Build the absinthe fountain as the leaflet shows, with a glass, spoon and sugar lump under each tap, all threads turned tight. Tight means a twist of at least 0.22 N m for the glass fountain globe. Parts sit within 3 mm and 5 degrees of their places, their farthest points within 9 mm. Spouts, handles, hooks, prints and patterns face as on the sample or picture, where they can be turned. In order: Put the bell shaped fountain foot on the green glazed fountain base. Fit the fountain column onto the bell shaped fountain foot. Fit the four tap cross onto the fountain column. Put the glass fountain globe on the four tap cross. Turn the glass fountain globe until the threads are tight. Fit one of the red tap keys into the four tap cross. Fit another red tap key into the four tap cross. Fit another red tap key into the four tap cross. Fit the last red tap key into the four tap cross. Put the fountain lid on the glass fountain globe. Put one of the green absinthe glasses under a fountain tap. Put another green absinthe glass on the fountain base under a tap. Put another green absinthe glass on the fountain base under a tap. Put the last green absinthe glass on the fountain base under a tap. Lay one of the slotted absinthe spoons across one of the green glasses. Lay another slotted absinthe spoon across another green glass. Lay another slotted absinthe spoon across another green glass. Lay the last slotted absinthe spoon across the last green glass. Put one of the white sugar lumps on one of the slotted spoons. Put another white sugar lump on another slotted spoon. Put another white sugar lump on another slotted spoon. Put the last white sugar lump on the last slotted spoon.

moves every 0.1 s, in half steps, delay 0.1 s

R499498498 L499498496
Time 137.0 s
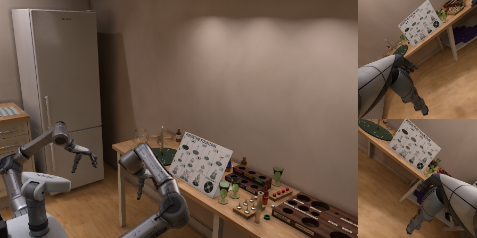C518 R468698580500600500575500566104t509490633i525612635m507613635r489613631e500666495 L377694632500600500425500434104t509510633i525388635m507387635r489387631e284687615

hold
R499498496 L503498495497498499500
L505498490494498495500
L508500485490496495500
L510500480487494492500
L514500477482492489500
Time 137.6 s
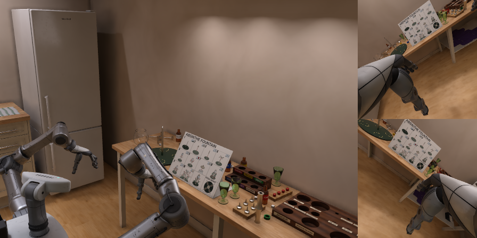C518 R468698580500600500575500566104t509490633i525612635m507613635r489613631e499666495 L379694629503600494427498432104t509510633i525388635m507387635r489387631e284687615

L516498472477488486500
L519496467470486484500
L520496462465486484500
L521494460461482483500
L524490457457480482500
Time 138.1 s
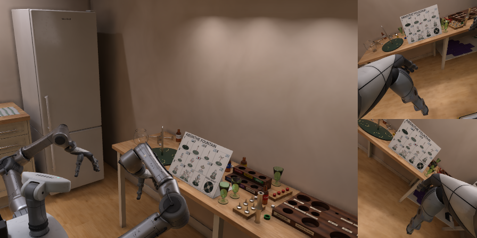C518 R468698580500600500575500566104t509490633i525612635m507613635r489613631e499666495 L384694620519593470435489425104t509510633i525388635m507387635r489387631e284689615

L524486455451478484500e497500497
L523480453445474484500
L525474454439472486500
L524470457433470487500
L523466461426468492500
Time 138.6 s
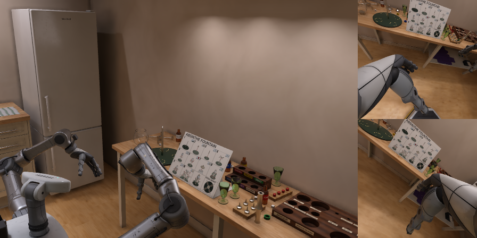C518 R468698580500600500575500566104t509490633i525612635m507613635r489613631e499666495 L392688607542564436450458425104t509510633i525388635m507387635r489387631e283690615

L523462466420466494500
L521456473415464497500
L519452479411464503500
L517452488404464507500
L516452497399466513500
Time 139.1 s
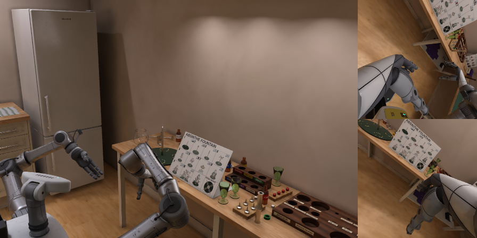C518 R468698580500600500575500566104t509490633i525612635m507613635r489613631e499666495 L400673600570499429471408473104t509510633i525388635m507387635r489387631e283693615

L513454508395468518500
L512458517390468522500
L510464526384470526500
L509470535382476531500
L509476543376480533500
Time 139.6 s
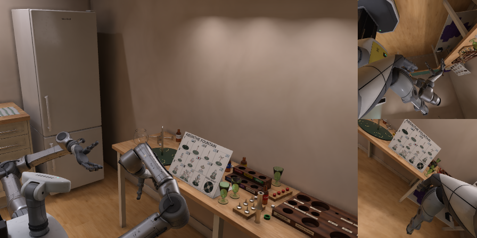C518 R468698580500600500575500566104t509490633i525612635m507613635r489613631e499666495 L404661608591465476488425565104t509510633i525388635m506387635r489387631e281696615

L517484555367478531500
L531496566383470520500
L542508567430456503500
L541518558479446492500e496522501
L532524555506440492500e496516499
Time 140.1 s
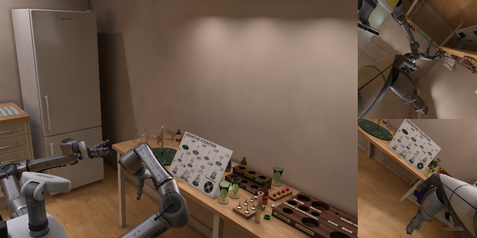C518 R468698580500600500575500566104t509490633i525612635m507613635r489613631e499666495 L413661628591477533465494593104t509510633i525388635m506387635r489387631e280700615

L519532553515440500500e494516500
L505540551516440505500e496514499
L492544547518440511500e497512499
L480550542518442517500e493510498
L468554537518444524500e497508499
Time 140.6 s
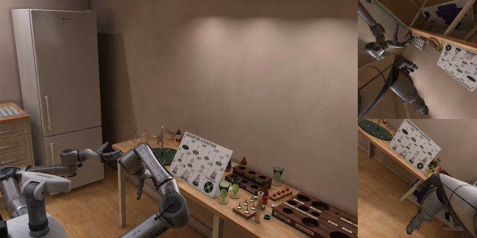C518 R468698580500600500575500566104t509490633i525612635m507613635r489613631e499666495 L414671643566474570425482564104t509510633i525388635m506387635r489387631e279702615

L457556530517446528500e497506499
L448554527505448530500e503504501
L455532525479460519500e504492505
L478496515451480497500e513482508
L498464501436494478500e518476511
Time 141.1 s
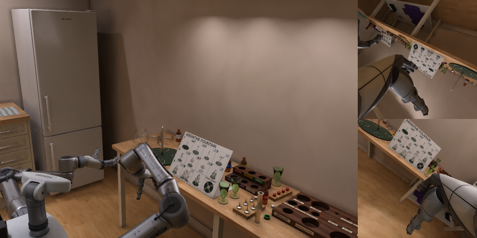C518 R468698580500600500575500566104t509490633i525612635m507613635r489613631e500666495 L402685653536490593411466531104t509510633i525388635m507387635r489387631e279704615

L508446485433500468500e518474511
L509440474433504468500e515472508
L507438462434506470500e517472507
L504444453433506473500e513478507
L497460451428500477500e509478503
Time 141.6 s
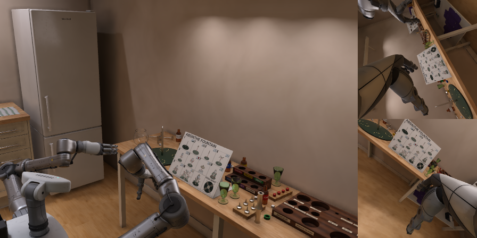C518 R468698580500600500575500566104t509490633i525612635m507613635r489613631e499666495 L404673647542537583409515539104t509510633i525388635m506387635r489387631e283698617

L484488457422488487500e507482502
L471518469422476497500e504484499
L463538482428468506500e501486496
L459548490437464512500e499490496
L460548492445462513500e497494497
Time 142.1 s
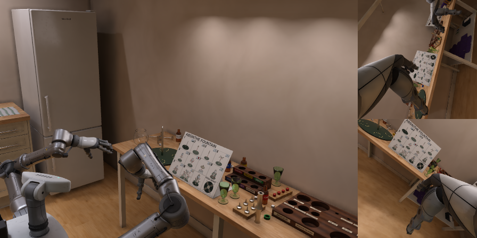C518 R468698580500600500575500566104t509490633i525612635m507613635r489613631e499666495 L397678637532581548407537500104t509510633i525388635m506387635r489387631e284694617

L460542492452460513500e499490496
L460536492458462513500e499490496
L462530491464464513500e499488496
L465526490470466512500e499490496
L470520491474470510500e499490496
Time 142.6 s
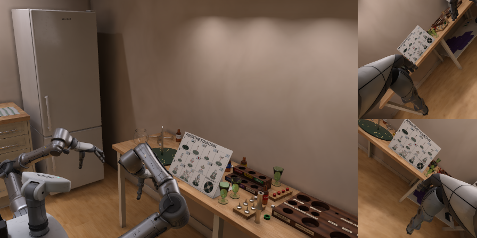C518 R468698580500600500575500566104t509490633i525612635m507613635r489613631e499666495 L385689635510598517412517456104t509510633i525388635m506387635r489387631e284694617

L474516491478476511500e499490498
L477512493484480509500e499492498
L481510491489482506500
L485506492491486505500
L492502494493492504500
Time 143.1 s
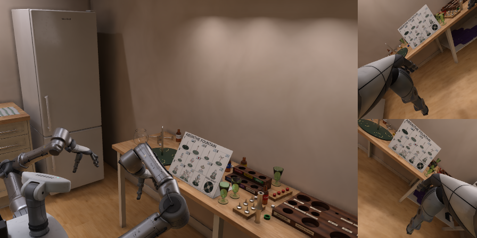C518 R468698580500600500575500566104t509490633i525612635m507613635r489613631e499666495 L378694632502600502423503436104t509510633i525388635m506387635r489387631e284693616

L496500495497496503500
hold
hold
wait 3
L499494496
hold
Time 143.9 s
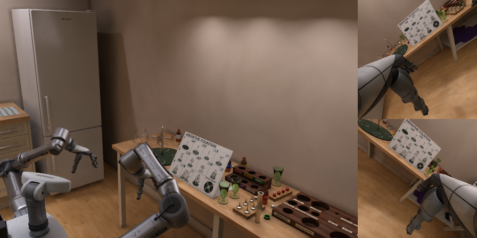C518 R468698580500600500575500566104t509490633i525612635m507613635r489613631e499666495 L377694632500600499425499434104t509510633i525388635m506387635r489387631e284692616

hold
hold
R508496485503498501500 L501488504499498498500
R518492471503496503500 L505476515499494496500
R531486452506494505500 L511460528496490495500
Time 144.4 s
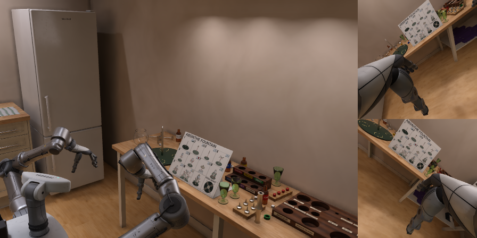C518 R468698580500600500575500567104t509490633i525612635m507613635r489613631e500666494 L377693633500600499425500434104t509510633i525388635m506387635r489387631e284691616

R541482437506492506500 L514450538496488495500
R547478424507490510500 L515438548496486493500
R551478417507490510500 L515430556495484491500
R553478416507490510500 L516428558493482490500
R553476416507490510500 L516430558494482489500
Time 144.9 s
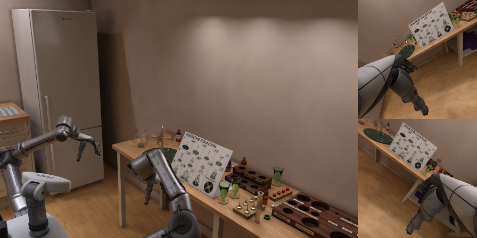C518 R479693563493600506569500572104t509490633i525612635m507613635r489613631e509671471 L381679644506600494433500425104t509510633i525388635m506387635r489387631e286673610

R555476416507490510500 L514436552495484491500
R555478416507488510500 L512446544496488493500
R553478416507488510500 L510460531498490494500
R551476417507490510500 L506474519
R547478424507490508500 L502486508501496497500
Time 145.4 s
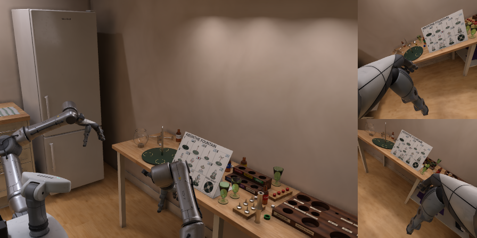C518 R495686539482597513560500580104t509490633i525612635m507613635r489613631e512680436 L386663658514598489444499417104t509510633i525388635m506387635r489387631e295652601

R540482435507492508500
R529488453504494507500
R518492471
R508496487
R501498496500500500500
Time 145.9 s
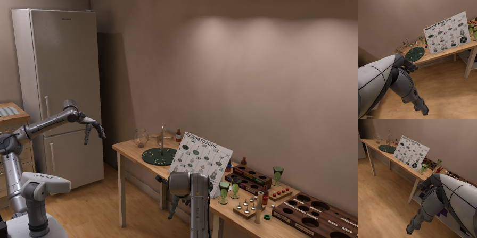C518 R503683526476596517555500583104t509490633i525612635m507613635r489613631e510683425 L386662658515598490445500417104t509510633i525388635m506387635r489387631e295652601

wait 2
R499498498
hold
L497498499
R499498496 L496500499
hold
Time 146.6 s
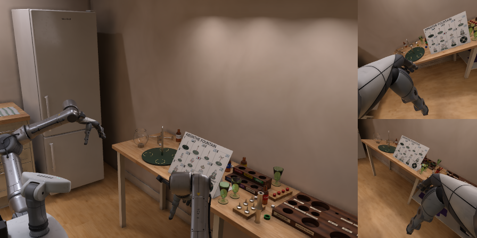C518 R504683525475596517555500583104t509490633i525612635m507613635r489613631e509683425 L386663659515598490445500417104t509510633i525388635m506387635r489387631e295652601

hold
R497498499
hold
B501501500
B503504499
B506509497
B510514495
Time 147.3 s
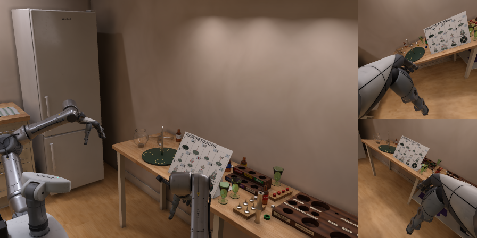C518 R504683526476596517556500583104t509490633i525612635m507613635r489613631e509683425 L386662659515598490445500417104t509510633i525388635m506387635r489387631e295652602

B514518493
B517522492
B520527490
B522531489
B525535487
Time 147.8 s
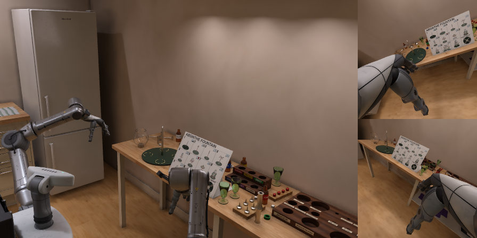C518 R504683535476595517558500582104t509490633i525612635m507613635r489613631e507683435 L390663672515598490443500418104t509510633i525388635m506387635r489387631e297652617

B528538486
B531541485
B534545484
B536548483
B538550482
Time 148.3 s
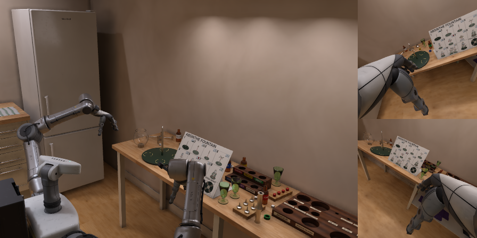C518 R504683554477596519562500578104t509490633i525612635m507613635r489613631e502683454 L398663697514598489438500421104t509510633i525388635m506387635r489387631e303652647

B539552481
B541554480
B542556479
B543557479
L497498499 B544558479
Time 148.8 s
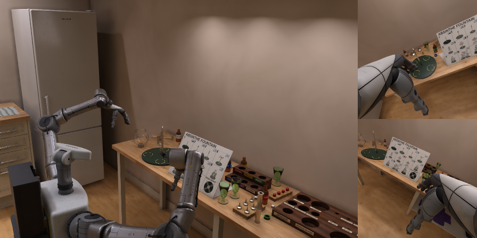C518 R507683580478596520568500573104t509490633i525612635m507613635r489613631e497683480 L412663731514598488432500426104t509510633i525388635m506387635r489387631e313652688

B545559479
B545559478
B544559478
B544558479
B543557480
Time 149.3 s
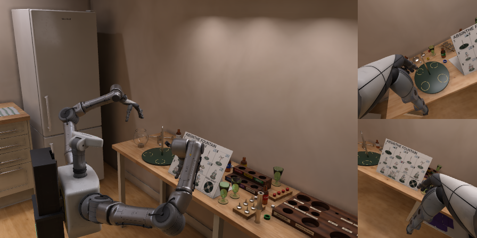C518 R512683609480596522574500568104t509490633i525612635m507613635r489613631e494683509 L429663767512598487427500432104t509510633i525388635m506387635r489387631e328652732

B542555480
B541554480
B540553481
B537550482
B535547483
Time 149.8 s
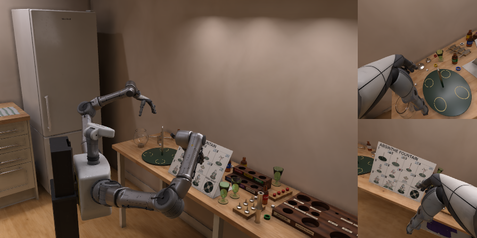C518 R520683638482596523579500561104t509490633i525612635m507613635r489613631e494683542 L451663802511598486421500438104t509510633i525388635m506387635r489387631e348652779

B533544484
B531541485
B529538486
B525534487
B522531489
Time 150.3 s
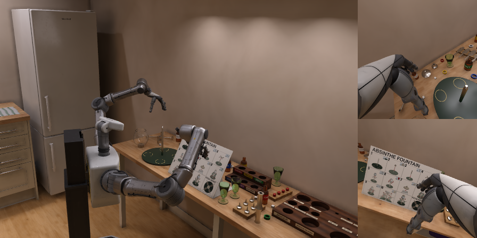C518 R526683655483596524582500557104t509490633i525612635m507613635r489613631e495683559 L466663823511598485418500443104t509510633i525388635m506387635r489387631e360652802

B519526490
B517522492
B513518494
B510513495
B506508497
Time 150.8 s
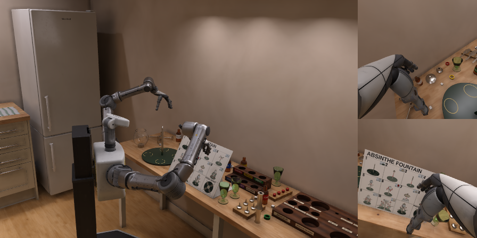C518 R531683667484596525584500554104t509490633i525612635m507613635r489613631e496683572 L476663836510598485416500446104t509510633i525388635m506387635r489387631e370652819

hold
hold
hold
hold
hold
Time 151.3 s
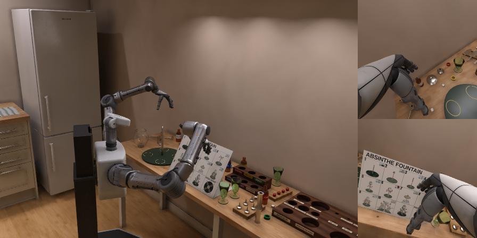C518 R531682668484596525584500554104t509490633i525612635m507613635r489613631e496683573 L477662838510598485416500446104t509510633i525388635m506387635r489387631e371652821

hold
hold
hold
B503493500
B508480500
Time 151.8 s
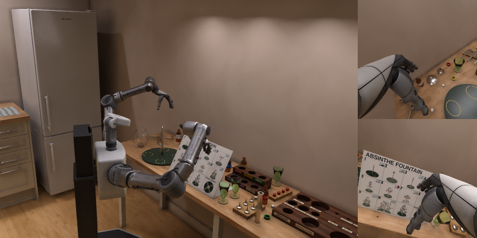C518 R531682668484596525584500554104t509490633i525612635m507613635r489613631e496683573 L477663838510598485416500446104t509510633i525388635m506387635r489387631e371652821

B514467501
B518458501
B518457500
B515464500
B509478500
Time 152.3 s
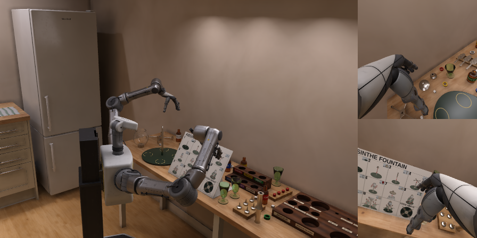C518 R547683650484595525584500554104t509490633i525612635m507613635r489613631e511683556 L493662819510598485416500446104t509510633i525388635m506387635r489387631e386652804

hold
hold
hold
hold
hold
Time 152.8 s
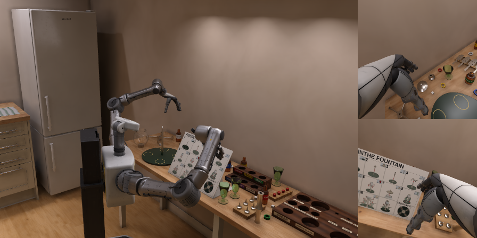C518 R547682650484596525584500554104t509490633i525612635m507613635r489613631e512683555 L493663819510598485416500446104t509510633i525388635m506387635r489387631e387652802

hold
hold
hold
hold
Li498500500m499514500r500505501
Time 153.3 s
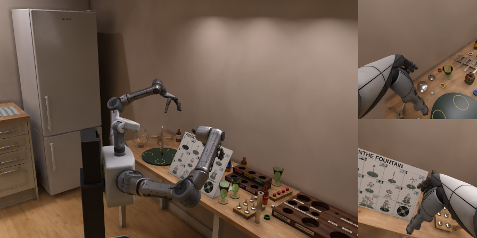C518 R548683649484596525584500554104t509490633i525612635m507613635r489613631e512683554 L493663819510598485416500446104t509510633i525388635m506387635r489387631e387652802

Li495500500m498542489r499529498
Li493500500m500559463r499563474
Li494500500m501546449r501560447
Lm502521460r505531448
Lr502507471
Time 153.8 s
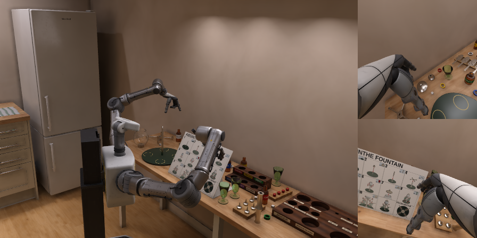C518 R548683649484596525584500554104t509490633i525612635m507613635r489613631e512683554 L493663819510598485416500446073t509510633i517388634m506452586r490456583e387652802

Lm500501495
Lr500501495
L499500498t500497501i499505501
L504510502499496498500t501494501i500509501
L512524505497492497500t502491501i500511501
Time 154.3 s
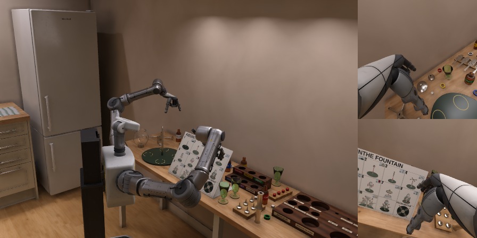C518 R548683649484596525584500554104t509490633i525612635m507613635r489613631e512683555 L494663819510598485416500445070t509509633i516391635m506453581r489457572e387652802

L525546510495486494500t502490500i500510500
L536566517495480491500t502491500i500510500
L543578521492476488500t502491500i500510500
L547586523491474487500t502491500i500511500
L548590522491474487500t502490500i500511500
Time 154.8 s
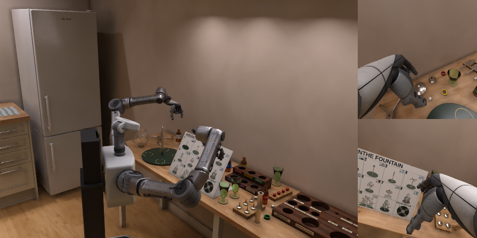C518 R548683649484596525584500554104t509490633i525612635m507613635r489613631e512683555 L503679823520596482427502432046t511493634i516409635m506453581r489457571e388655805

L548590522492472488500t502490500i500505500
L550590520491472487500t502491500i500504500
L550590520491472487500t500496499i501507499m500500499r500500499
L549590523491472487500t500504500i500501500r500499500
L551588522491472487500t500502500i499500500
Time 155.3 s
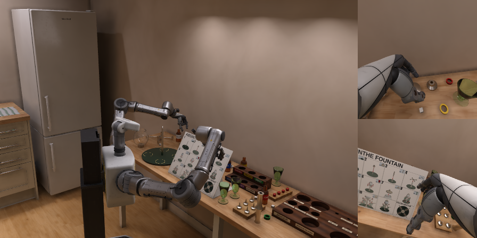C518 R548683649484596525584500554104t509490633i525612635m507613635r489613631e512683554 L518704829534592480447502415028t513481634i517420635m506453580r489457571e396654805

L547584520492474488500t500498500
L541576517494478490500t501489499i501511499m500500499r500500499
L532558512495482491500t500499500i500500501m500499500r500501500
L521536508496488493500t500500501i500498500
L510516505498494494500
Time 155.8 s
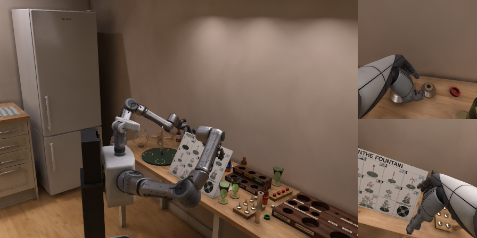C518 R548683649484596525584500554104t509490633i525612635m507613635r489613631e512683554 L530725834546587483466499406027t514480634i517420636m506453580r489457571e413654804

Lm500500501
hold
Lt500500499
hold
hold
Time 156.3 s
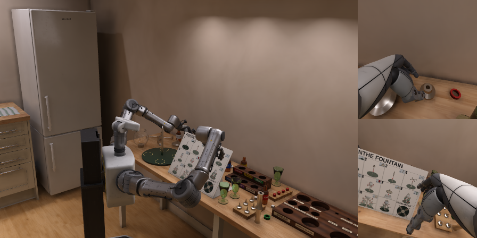C518 R548683649484596525584500554104t509490633i525612635m507613635r489613631e512683554 L531725835547586483466499406027t514479634i516419635m506453580r489457571e413655804

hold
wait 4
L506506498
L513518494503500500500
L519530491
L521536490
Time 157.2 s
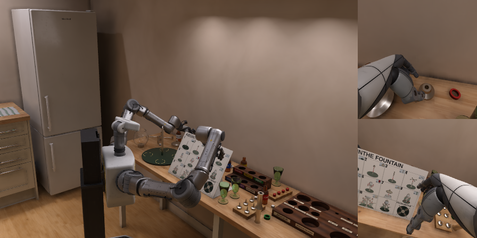C518 R548683649484596525584500554104t509490633i525612635m507613635r489613631e512683554 L532727834547587483466500406027t514480634i516419635m506453580r489457571e416655804

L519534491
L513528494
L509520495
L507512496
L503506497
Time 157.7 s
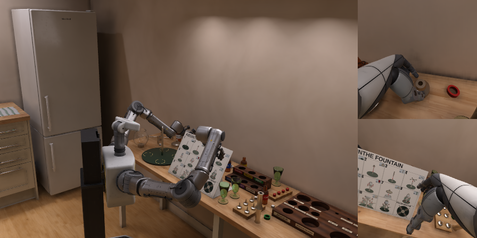C518 R548683649484596525584500554104t509490633i525612635m507613635r489613631e512683554 L537736832547587484466501406027t514480634i516419635m506453580r489457571e423658804

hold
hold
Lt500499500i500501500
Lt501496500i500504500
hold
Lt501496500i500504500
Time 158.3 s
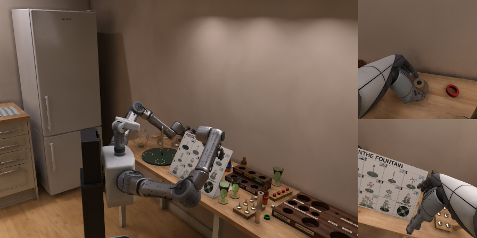C518 R548683649484596525584500554104t509490633i525612635m507613635r489613631e512683554 L538737832547587484466501406024t514478634i517421635m506453580r489457571e423658805

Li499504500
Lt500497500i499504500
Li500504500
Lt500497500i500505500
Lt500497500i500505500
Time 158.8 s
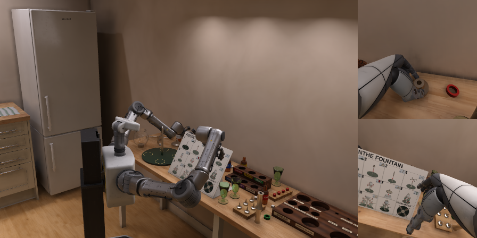C518 R548683649484596525584500554104t509490633i525612635m507613635r489613631e512683554 L538737832547587484466501406018t515474634i516426635m506453580r489457571e423658805

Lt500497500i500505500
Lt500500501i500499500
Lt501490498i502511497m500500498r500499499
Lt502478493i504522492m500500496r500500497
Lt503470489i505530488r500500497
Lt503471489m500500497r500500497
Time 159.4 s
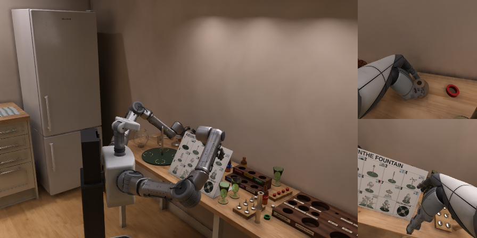C518 R548683649484596525584500554104t509490633i525612635m507613635r489613631e512683554 L538737832547587484466500406012t515470634i518430635m507453577r489457569e423658805

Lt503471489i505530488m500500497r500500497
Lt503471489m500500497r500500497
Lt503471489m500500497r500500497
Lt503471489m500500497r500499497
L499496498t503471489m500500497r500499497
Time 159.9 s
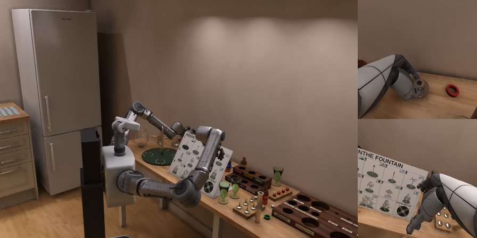C518 R548683649484596525584500554104t509490633i525612635m507613635r489613631e512683554 L538737832547587484466501406012t515470634i517431635m507453573r489457565e423658805

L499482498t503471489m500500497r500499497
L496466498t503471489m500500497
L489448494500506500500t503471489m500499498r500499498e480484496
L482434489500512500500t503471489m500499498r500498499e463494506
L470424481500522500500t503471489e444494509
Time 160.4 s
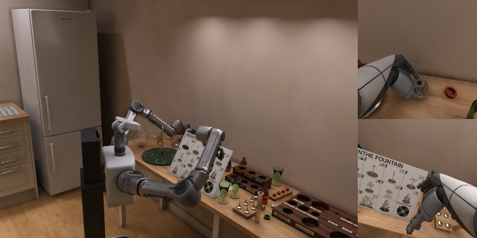C518 R548683649484596525584500554104t509490633i525612635m507613635r489613631e512683554 L537731832547587483465500406012t515470634i517431635m507452569r489455561e421656804

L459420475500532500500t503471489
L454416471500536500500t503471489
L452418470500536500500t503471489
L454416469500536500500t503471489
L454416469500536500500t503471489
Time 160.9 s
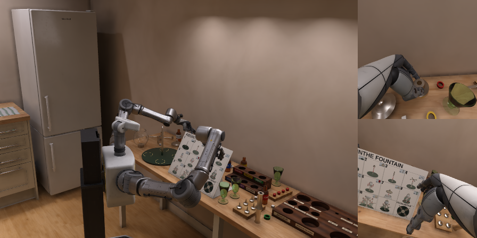C518 R548683649484596525584500554104t509490633i525612635m507613635r489613631e512683554 L527710825541586471440501420012t515470634i517431635m507452568r489453560e402656807

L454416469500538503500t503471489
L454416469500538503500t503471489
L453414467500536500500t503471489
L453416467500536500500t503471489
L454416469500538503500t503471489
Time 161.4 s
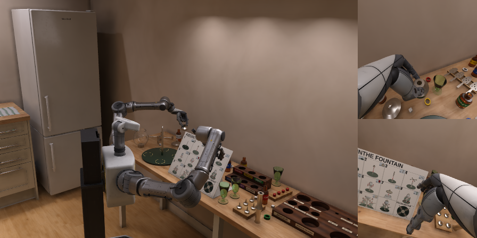C518 R548683649484596525584500554104t509490633i525612635m507613635r489613631e512683554 L514688816529587459417501444012t515470634i517431635m507452568r489453560e391662810

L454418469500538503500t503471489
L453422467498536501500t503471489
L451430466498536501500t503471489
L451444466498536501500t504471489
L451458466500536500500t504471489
